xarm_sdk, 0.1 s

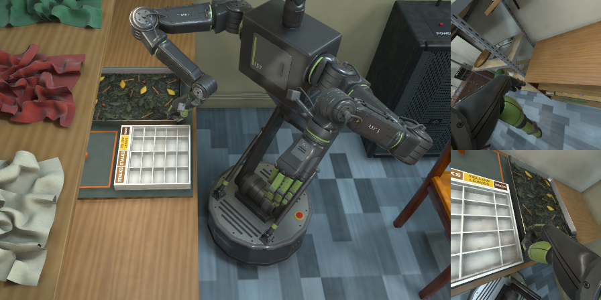R 322 -174 54, -1 13 -99, 17 -98 -13, 0, tips 32 78 95, 29 110 121, 6 40 64, -9 38 58, -22 38 54. L 463 376 384, 0 0 -100, -100 0 0, 96, tips 15 12 123, 21 -106 124, 4 -106 125, -13 -107 122, -28 -104 102. Base. Camera 1019 697 1231, -47 -44 -77, -72 69 5
right.set_servo_cartesian([321.9, -174.2, 53.8, -172.6, -0.6, 9.5])
right.set_gripper_position(0)
right.move_thumb(32.3, 78.4, 94.7)
right.move_index(29.0, 109.9, 121.3)
right.move_middle(5.5, 40.3, 64.2)
right.move_ring(-9.4, 37.7, 58.2)
right.move_little(-21.5, 37.9, 54.1)
left.set_servo_cartesian([462.6, 376.0, 384.3, 179.9, 0.0, -90.0])
left.set_gripper_position(850)
left.move_thumb(15.1, 12.0, 123.1)
left.move_index(21.1, -105.7, 124.2)
left.move_middle(4.0, -106.2, 125.3)
left.move_ring(-12.5, -106.9, 121.5)
left.move_little(-28.1, -104.4, 102.2)
base.move(0.0, 0.0, 0.0)

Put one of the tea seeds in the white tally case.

right.set_servo_cartesian([321.0, -173.9, 49.3, -172.6, -0.5, 9.6])
right.move_thumb(32.2, 78.5, 94.8)
right.move_index(28.8, 110.3, 120.6)
right.move_middle(5.5, 40.3, 64.3)
right.move_ring(-9.5, 37.7, 58.1)
right.move_little(-21.3, 37.9, 54.0)
left.set_servo_cartesian([462.7, 376.0, 384.2, 179.9, 0.1, -90.0])
base.move(0.0, 0.2, 0.0)
